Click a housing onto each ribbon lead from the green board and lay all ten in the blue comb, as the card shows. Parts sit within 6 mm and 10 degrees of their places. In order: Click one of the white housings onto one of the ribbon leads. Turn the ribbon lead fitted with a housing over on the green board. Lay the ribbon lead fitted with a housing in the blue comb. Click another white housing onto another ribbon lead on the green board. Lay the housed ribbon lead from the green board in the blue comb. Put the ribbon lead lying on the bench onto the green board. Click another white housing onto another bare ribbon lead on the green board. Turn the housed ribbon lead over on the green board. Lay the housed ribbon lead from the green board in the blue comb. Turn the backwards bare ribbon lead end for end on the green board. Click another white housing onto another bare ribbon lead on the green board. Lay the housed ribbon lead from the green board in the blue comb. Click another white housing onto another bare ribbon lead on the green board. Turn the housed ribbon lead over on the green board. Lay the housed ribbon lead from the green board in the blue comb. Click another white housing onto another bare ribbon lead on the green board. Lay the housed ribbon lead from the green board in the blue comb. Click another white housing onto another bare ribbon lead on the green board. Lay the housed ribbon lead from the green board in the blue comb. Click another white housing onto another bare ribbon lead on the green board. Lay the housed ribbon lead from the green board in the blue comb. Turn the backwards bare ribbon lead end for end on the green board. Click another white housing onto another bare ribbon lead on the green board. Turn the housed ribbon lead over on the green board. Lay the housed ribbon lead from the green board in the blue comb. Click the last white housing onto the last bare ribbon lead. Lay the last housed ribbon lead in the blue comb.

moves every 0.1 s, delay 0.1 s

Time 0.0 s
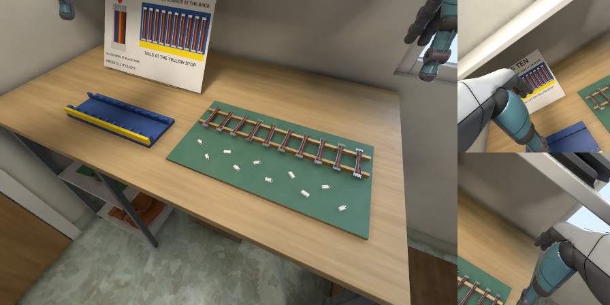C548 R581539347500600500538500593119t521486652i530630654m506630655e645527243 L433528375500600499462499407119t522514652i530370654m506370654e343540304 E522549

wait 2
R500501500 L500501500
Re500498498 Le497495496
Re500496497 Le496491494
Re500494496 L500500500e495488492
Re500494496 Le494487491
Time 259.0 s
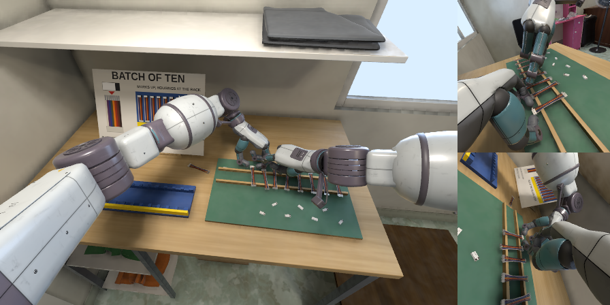C544 R543635368513590542423483562000t544596617i540635650m507550580e649545279 L517652381497594465402505520010t524463633i526421636m509446593e427585323 E500546

hold
hold
hold
hold
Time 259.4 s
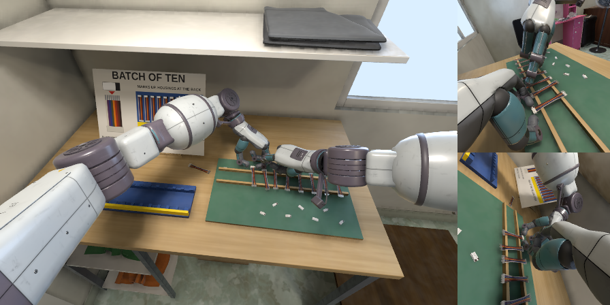C544 R543635368513590542423483562000t544596617i540636649m507550580e649546278 L517652381497594465402505520010t524463633i526421636m509446593e427585323 E500546

L500500499
hold
hold
R500501500 L500500499
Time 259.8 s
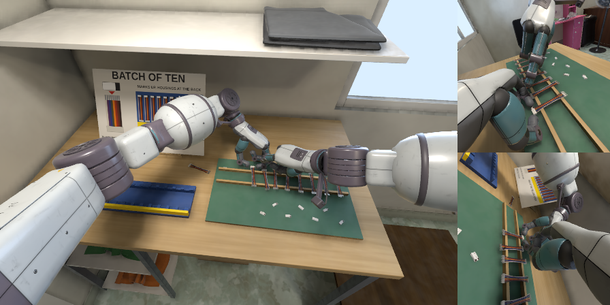C544 R543635368513590542423483562000t544596617i540636649m507550580e649546278 L517652381497594465402505520010t524463633i526421636m509446593e427585323 E500546

hold
R501500500 L500501500500499500500
R516497497500499500500 L500501500499494500500
R535492493500498500500 L501500499499487500500
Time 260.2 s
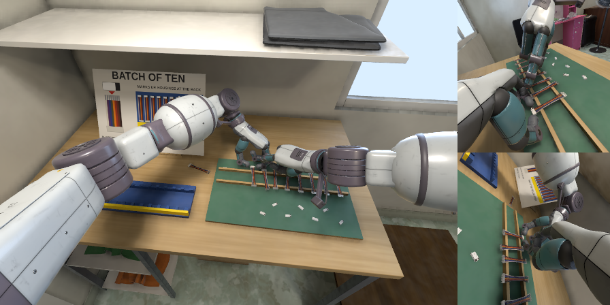C544 R543635368513590542423483562000t544596617i540636649m507550580e650545277 L517652381498594465402505519010t524463633i526421636m509446593e425585323 E500546

R549490490500498500500e525483457 L500499498499482500500
R552490489500498501500e523482455 L501499498499481500500
R550493489500497501500 L500500499499487500500
R548495491 L500501500500494499500
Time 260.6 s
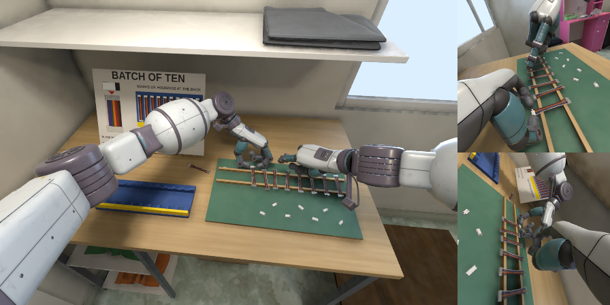C544 R563631364511590543421482559000t544596617i540636649m507550580e660539259 L517652381505593463400504495010t524463633i526421636m509446593e416588320 E500546

R538498493499498500500
R526499496
R513499498
hold
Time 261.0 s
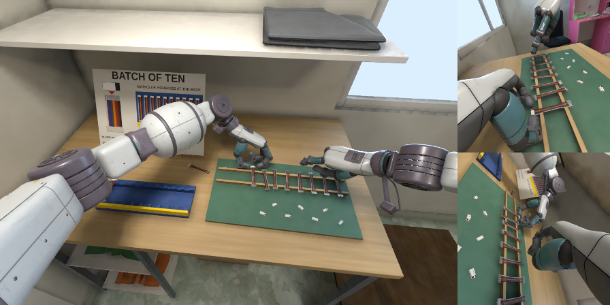C544 R576630361510590543420482557000t544596617i540636649m507550580e663536249 L517652380507593464400505493010t524463633i526421636m509446593e415588319 E500546

L500500500
hold
Li500501500
Lt500496500i500505500
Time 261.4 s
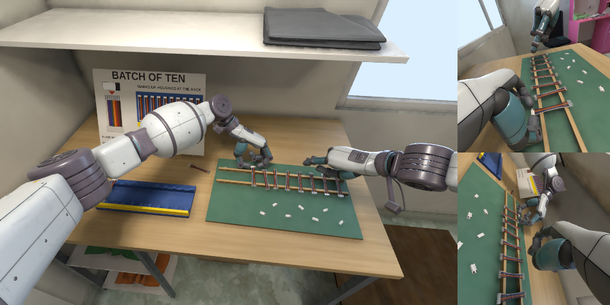C544 R577630361510590543420482557000t544596617i540636649m507550580e663536249 L518652380507593464400505493009t524463633i526421636m509446593e415588319 E500546

L500500501500501501500
Lt500496500i501505500
Lt500497500i501505500
Lt500501500i500502499
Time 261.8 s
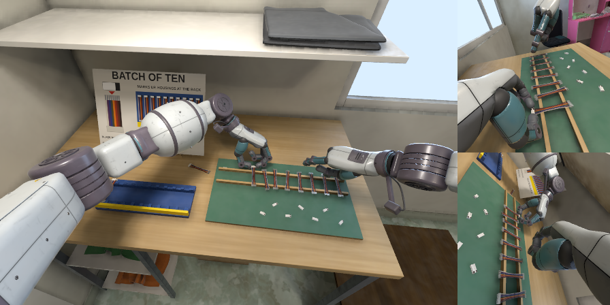C544 R577630361510590542420482557000t544596617i540636649m507550580e663536249 L517652381506593464400504494003t524459633i527427636m509446593e416588319 E500546

Lt500498499i500504498m500500498
Lt501497498m500501496
Lt501495498i501505498
Lt501494498m500500496
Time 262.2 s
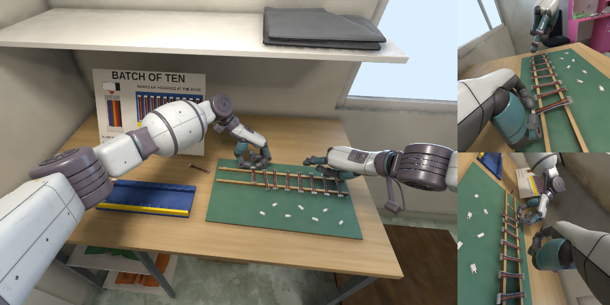C544 R577630361510590542420482557000t544596617i540636649m507550580e663536249 L517652381506593464400504494002t524460633i527427635m509447589e416588319 E500546

Li501506498m500500496
Lm500500496
Lm500500496
Lm500500496
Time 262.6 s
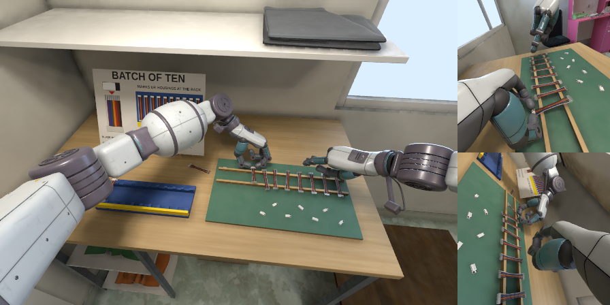C544 R577630361510590542420482557000t544596617i540636649m507550580e663536249 L517652381506593464400504494002t524460634i527428636m509446584e416588319 E500546

L499499500
L497492499m500499497
L491484498
L475476496501500500500e471489497
